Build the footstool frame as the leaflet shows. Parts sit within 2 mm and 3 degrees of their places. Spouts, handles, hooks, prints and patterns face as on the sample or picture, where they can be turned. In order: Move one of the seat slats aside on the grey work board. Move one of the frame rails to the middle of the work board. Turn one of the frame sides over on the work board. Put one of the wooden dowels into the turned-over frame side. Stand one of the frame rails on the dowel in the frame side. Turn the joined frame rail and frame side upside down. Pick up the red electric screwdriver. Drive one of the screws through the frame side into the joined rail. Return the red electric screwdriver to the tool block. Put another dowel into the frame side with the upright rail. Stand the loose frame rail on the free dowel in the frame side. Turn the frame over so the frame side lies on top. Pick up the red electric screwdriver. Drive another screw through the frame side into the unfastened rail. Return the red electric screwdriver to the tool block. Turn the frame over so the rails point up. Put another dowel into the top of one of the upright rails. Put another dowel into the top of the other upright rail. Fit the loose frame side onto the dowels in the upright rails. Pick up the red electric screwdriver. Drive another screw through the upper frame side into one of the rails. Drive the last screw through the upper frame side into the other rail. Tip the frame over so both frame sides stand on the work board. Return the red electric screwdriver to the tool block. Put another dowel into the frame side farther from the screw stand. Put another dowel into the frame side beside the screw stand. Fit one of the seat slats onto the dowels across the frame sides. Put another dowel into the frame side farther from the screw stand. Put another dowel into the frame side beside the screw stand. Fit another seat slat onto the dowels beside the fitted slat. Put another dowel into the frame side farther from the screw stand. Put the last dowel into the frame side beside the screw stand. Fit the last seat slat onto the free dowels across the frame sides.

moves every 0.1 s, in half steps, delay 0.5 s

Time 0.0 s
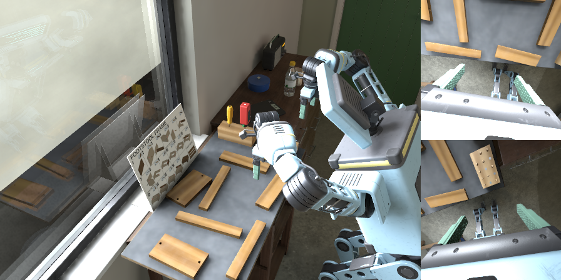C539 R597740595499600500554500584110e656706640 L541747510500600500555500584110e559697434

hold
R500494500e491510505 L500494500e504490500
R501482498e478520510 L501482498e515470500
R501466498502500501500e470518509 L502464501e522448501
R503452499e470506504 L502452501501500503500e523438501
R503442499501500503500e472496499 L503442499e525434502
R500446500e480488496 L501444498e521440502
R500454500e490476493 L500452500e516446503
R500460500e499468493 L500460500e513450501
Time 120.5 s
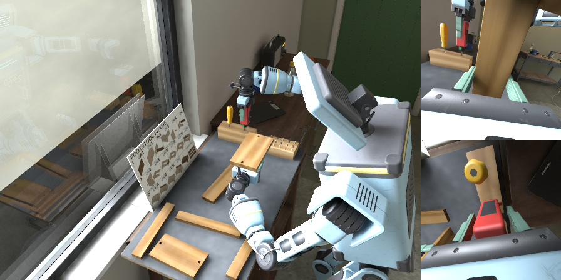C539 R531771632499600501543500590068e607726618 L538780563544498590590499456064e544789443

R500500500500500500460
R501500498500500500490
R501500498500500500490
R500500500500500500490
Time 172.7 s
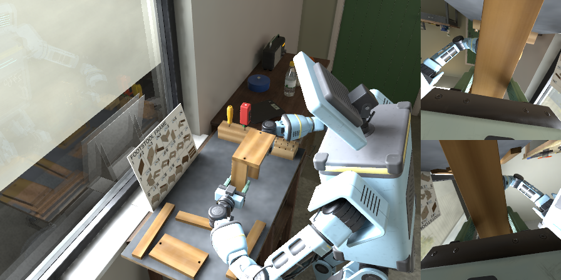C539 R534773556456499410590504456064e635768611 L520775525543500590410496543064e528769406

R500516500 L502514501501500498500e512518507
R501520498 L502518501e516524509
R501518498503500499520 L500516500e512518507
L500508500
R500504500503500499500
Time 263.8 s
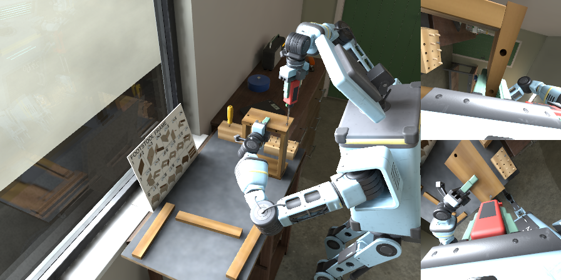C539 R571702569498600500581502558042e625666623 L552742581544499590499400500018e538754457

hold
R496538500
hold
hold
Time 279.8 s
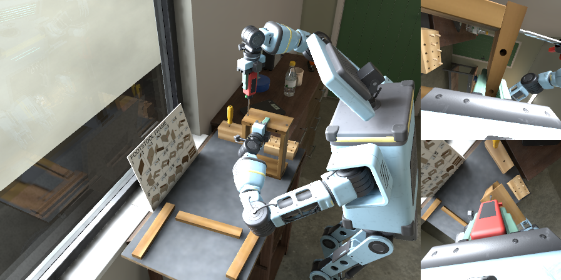C539 R532703589497600501579502562042e602673615 L552742581544499590499400500018e531753456

R495542502
R495542502
R495542502
R495542502
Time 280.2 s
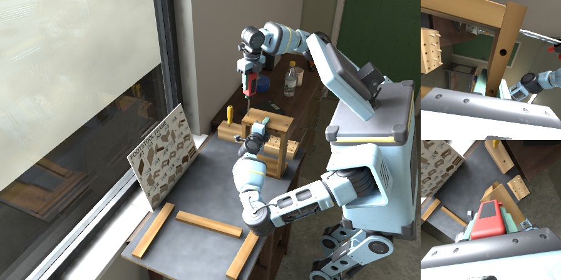C539 R532704589497600501578502562042e602673615 L552742581544499590499400500018e531753456

R495542502
R495542502
hold
hold
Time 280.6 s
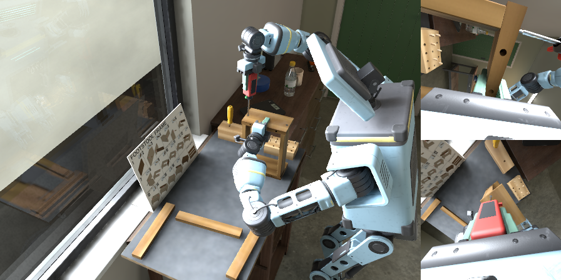C539 R532704589497600501578502562042e602673615 L552742581544499590499400500018e531754456

hold
hold
hold
hold
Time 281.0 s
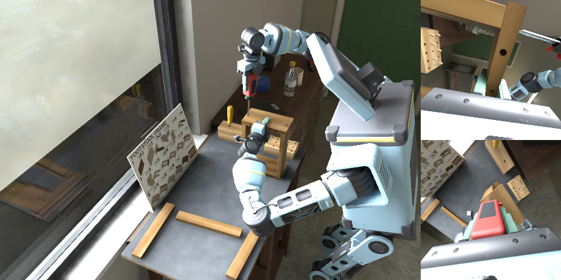C539 R532704589497600501578502562042e602673615 L552742581544499590499400500018e531754456

hold
R497520501499504497500
R500502500500500500500
R500488500
R501476503
R501456507499500502500
R503450519500494500500
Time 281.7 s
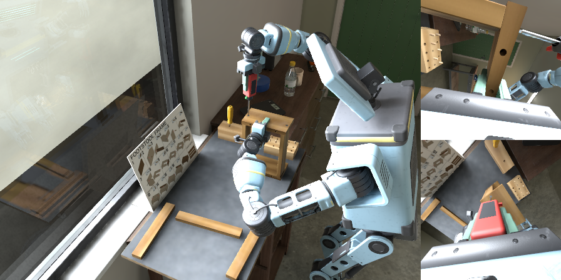C539 R532705589497600501578502562042e602673615 L552742581545499589499400500018e531754456

R501476544501486498500
R499506567501480498500
R498534584499476497500e514520543
R500550590498476499500 L499498502
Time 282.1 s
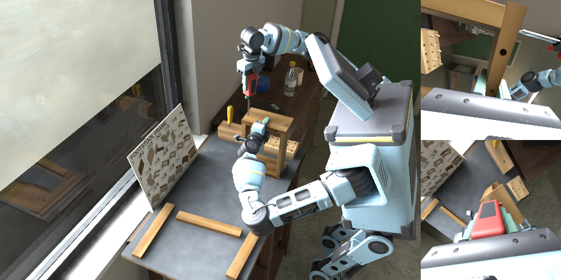C539 R532703589497600501578502563042e602673615 L552742581544500590500400500018e531753456

R502564586499476497500 L500488500
R501570579501476498500 L501476503499500502500
R500578570500478500500 L506462507491500505500
R501586562500482500500e514538548 L510456513483500510500
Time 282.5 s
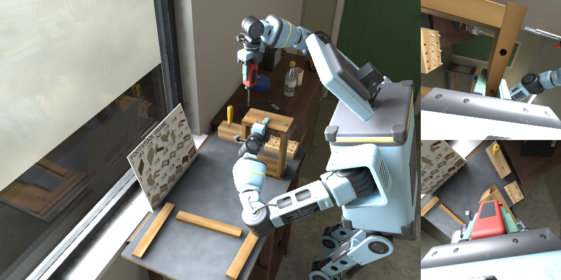C539 R532697598497600501572501570042e602672615 L552742581543499590499400500018e531753455

R501592553501484498500 L514466519472500514500e469382526
R501596542500488500500 L514484523466500518500e477376538
R502602531498490499500 L515502526463500521500e488380547
R500600524 L515510526463498521500e499386556
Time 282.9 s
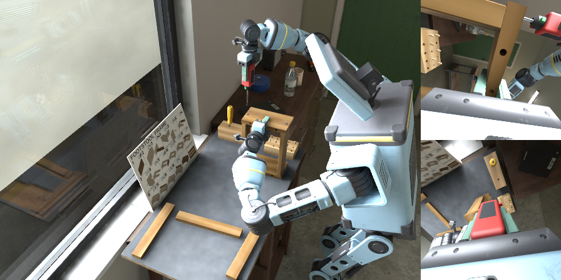C539 R532709616498600500558501582042e605679627 L552740581543501590500400501018e530751456

R501586513500496500500 L514520523460498522500e509396560
R502574505 L513530521458498521500e515410565
R502552501 L510534517460500522500e522418569
R502534501 L509538515461500520500e527434573
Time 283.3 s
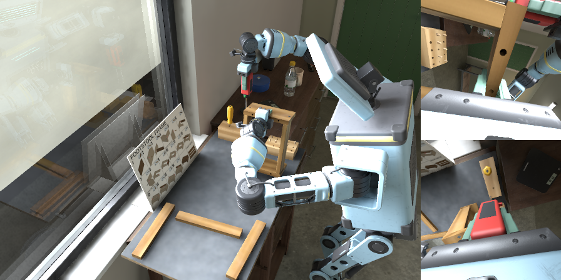C539 R532728628499600500547501588042e608688636 L555734585543524587509403522018e523726461

R500518500 L508546512458498521500
L509550510455498522500
L508554508455500522500
L507558505455500522500
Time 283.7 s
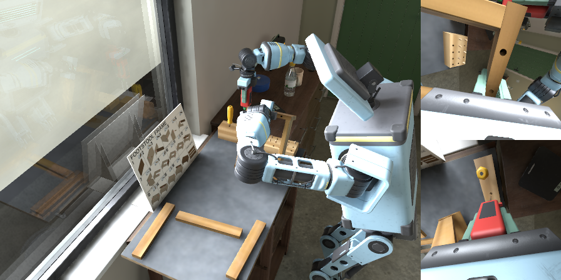C539 R532747632499600500544501590042e609697641 L558739591536555575523416550018e525704474

L504564500458500521500e544486585
L502570496455500522500e548496586
L500580491455500522500e550512591
L500588489455500522500e550528590
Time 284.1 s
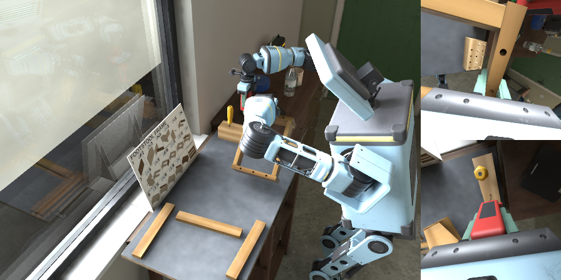C539 R532752632499600500544501590042e609699642 L560750594526579556533438572018e531692489

L498588488463498519500e543540577
L498582488471500516500e536540562
L498560490481500509500e521540542
L498528495
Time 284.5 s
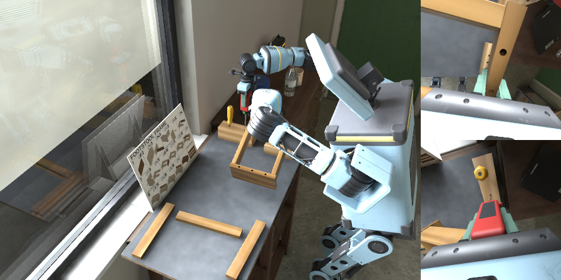C539 R532752632499600500544501590042e609699642 L561764595514595529540468586018e539690507

L499510493
L500500496489500506500
L500494496486500507500
hold
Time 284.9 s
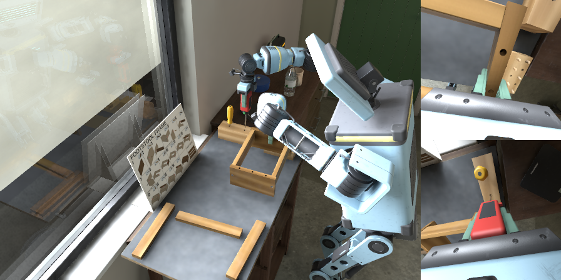C539 R532753632499600500544501590042e609699642 L561785594503600506542493591018e546698521

L502494496491500505500
hold
L500494496489500504500
hold
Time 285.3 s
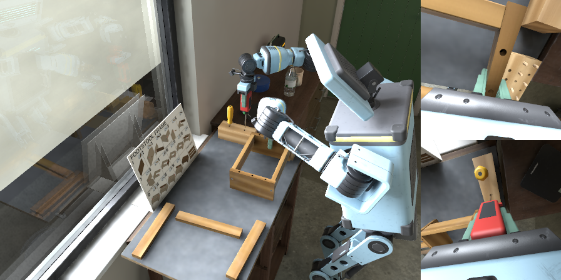C539 R532752632499600500544501590042e609699642 L561789593502600504541496591018e547702523

hold
hold
L499494497491500505500
hold
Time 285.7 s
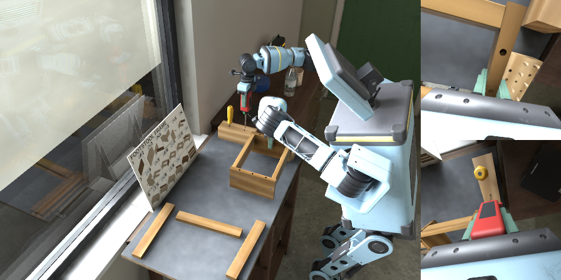C539 R532752632499600500544501590042e609699642 L561789593500600502542498591018e548702524

L500496496
hold
L500494496
hold
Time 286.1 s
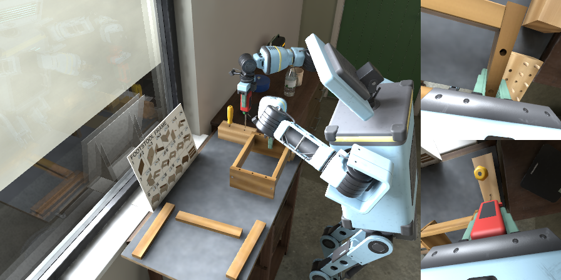C539 R532752632499600500544501590042e609699642 L561789594501600501542499591018e548702524

hold
hold
R502508501
R501518503 L500496496
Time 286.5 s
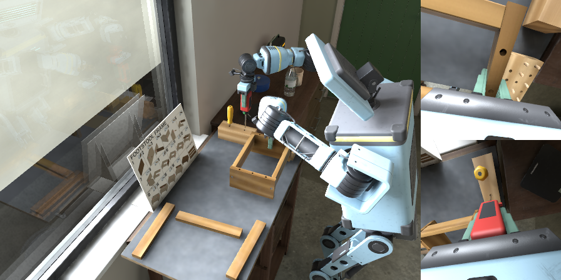C539 R532752632499600500544501590042e609699642 L561789593500600501542499591018e548702524

R501526503 L499504497
R500532500 L499514497e494522498
R500544500e497520503 L500520496e493532497
R500556500501498498500e496526498 L500524496490500502500e496528498
R498546499500498500500e497520497 L498514499e506512502
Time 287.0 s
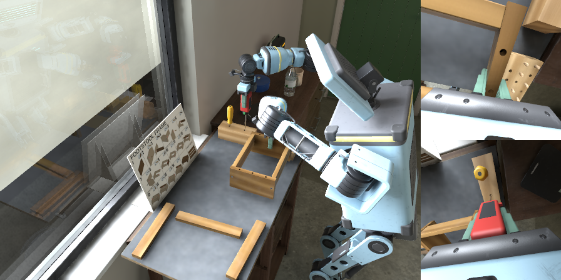C539 R532754632499600500544501590042e609700642 L561789594500600501542499591018e548702524

R503554499e496526500 L502520494e508512506
R502532501e500516500 L501508498e507502503
R502520501500500500522e498510499 L501510498500500500518e507498505
R503510499e498504499 Le505498504
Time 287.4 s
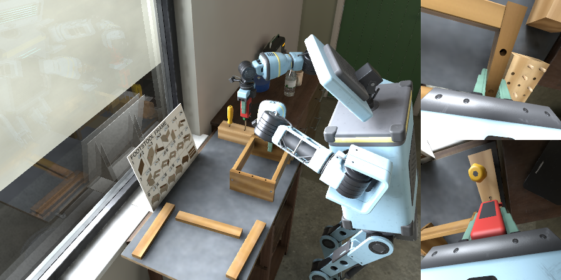C539 R532763632499600500544501590042e609704643 L561794593500600501542499591018e546707524

hold
R500502500 L500504500
hold
hold
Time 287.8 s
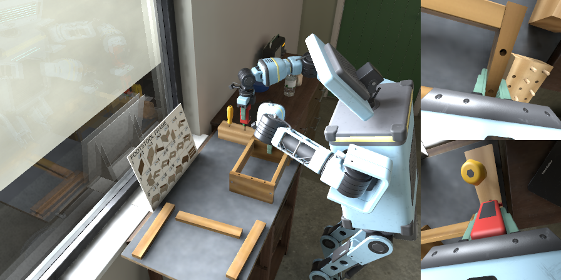C539 R532771632499600499544501590042e608708643 L561797593501600501542499591018e546711524

hold
hold
hold
R499498502 L499498502
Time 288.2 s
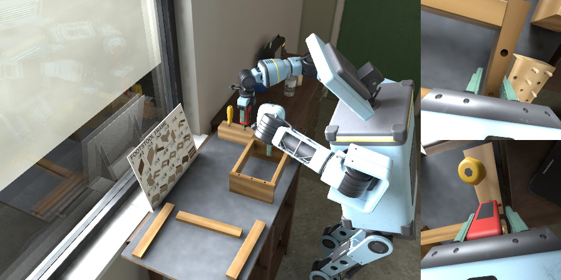C539 R532772632500600500544500590064e608709643 L561798593501600501542499591036e546710524

hold
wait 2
R500486500 L501488498
R500470500 L501474498
R500448500 L500450500
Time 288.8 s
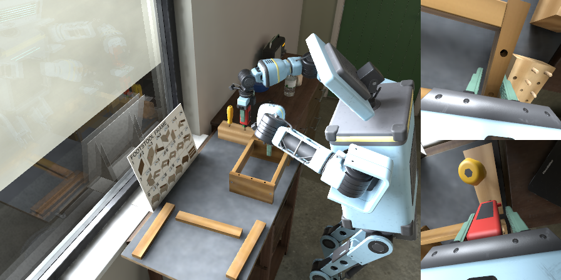C539 R532772633500600500544500590064e608709643 L561798593501600501542499591036e547710524

R500432500 L501430498
R500416500 L497414488500504500500e494442478
R501414498 L492414473500510500500
R510432491e511460496 L483428444500520500500
R526464485 L475452417498530499528
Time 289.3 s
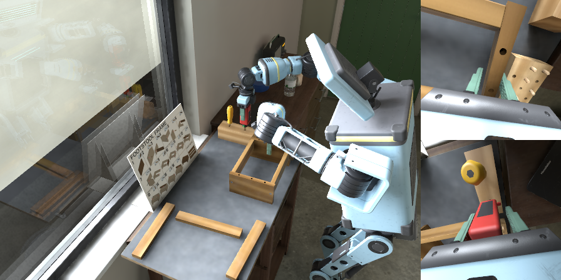C539 R532769633500600500544500590064e608707643 L561795593501600501542499591036e546709524

R548500475 L471472402498536499500
R567530466498500499460 L470488399500538500500e459476408
R580552463498500499460 L470498398500538500500
R583560460498500499464 L470504398498538499500
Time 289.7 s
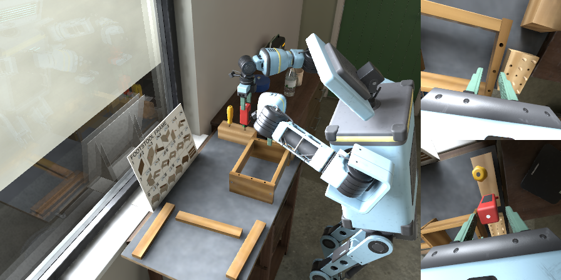C539 R532752633499600500544501590064e609700642 L560778590501600501545499589036e545698519

R582564457 L470510398498536499500
R580564456e543516525 L469514397498536499500e477504403
R581568459 L469516397498538499500e483508399
R580568461 L470516398498538499500e489512399
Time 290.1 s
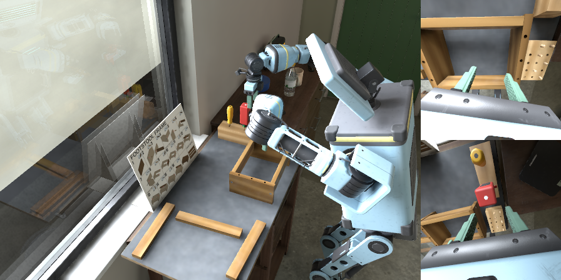C539 R541751627499600500543501590057e617697647 L554771571501600501566499575064e535691500

R576570461 L471518400500536500500e496516398
R571572463 L471520402500536500500e502518394
R559568469 L470522399498536499500e510522397
R547562477 L470522398498536499500e518524394
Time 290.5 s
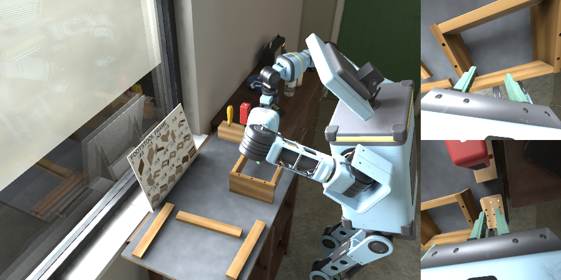C539 R559765618500600499543501590021e627702654 L548773549501600501584499554064e529691478

R526546485 L471522400500536500500
R511530494 L471524400500538500500e533544390
R503514499 L471526400498538499500e539556395
R500506500 L471528400498536499500
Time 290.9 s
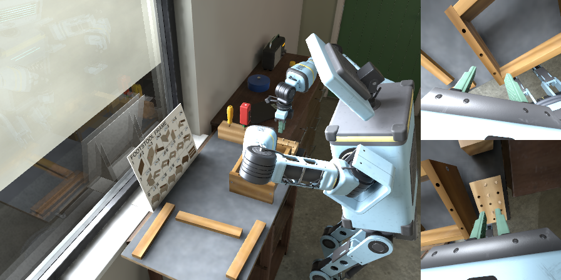C539 R575780610499600499543501590021e634707658 L542777527501600502596498529064e528694455

L471528402500536500500e559552406
R500500500 L472530403500536500500e563550416
L472534403499536502500
L473540407499534502500
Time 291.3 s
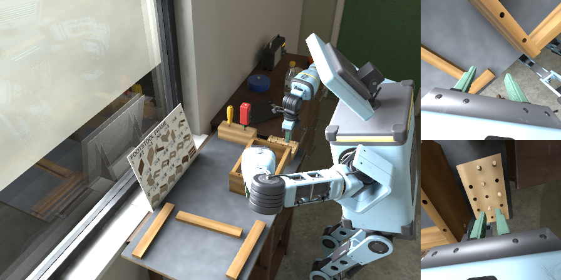C539 R582791607500600499543501590021e635712659 L535782505501600502600499501064e533701431

L475542422500530500500
L483546440500524500500
L489538465500514500500
L495528487
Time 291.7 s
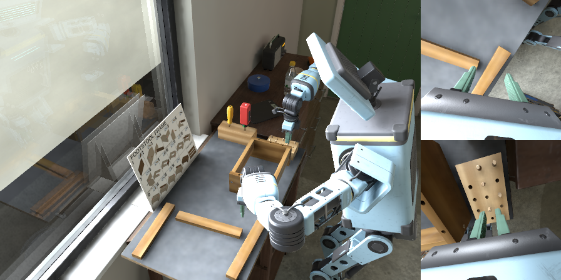C539 R582791607499600499543501590021e635712658 L529788483502600502597499475064e546713410

L499514497
hold
hold
R499508497502502501500 L500500500
